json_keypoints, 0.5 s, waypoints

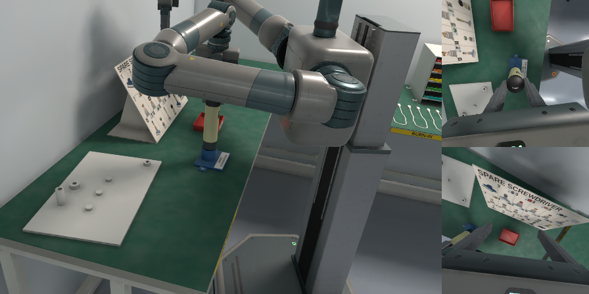R 507 -362 326, 0 0 -100, 0 -100 0, 128. L 340 -79 226, 0 -1 -100, -99 13 0, 46. Camera 440 1066 701, -10 -87 -49, -99 7 8
{"right": {"points": [507.5, -362.3, 445.7, 507.3, -288.3, 325.7, 507.1, -436.3, 325.7]}, "left": {"points": [339.4, -78.2, 345.7, 306.9, -74.8, 225.6, 372.7, -83.5, 225.9]}}

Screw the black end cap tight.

{"right": {"points": [507.5, -361.0, 446.5, 507.4, -287.3, 326.4, 507.2, -435.3, 326.7]}, "left": {"points": [339.2, -78.7, 346.1, 299.3, -73.8, 225.9, 379.9, -85.0, 226.3]}}
